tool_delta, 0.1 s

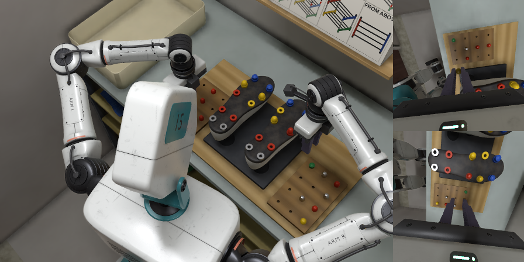R 221 1120 616, 1 100 1, 71 -1 70, 25. L -119 1170 805, 0 100 0, 71 0 71, 16. Base. Camera 1344, -7 85 52, 100 8 0

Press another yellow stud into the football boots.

R467460500501500500500 L480519469500500500484 B500500500
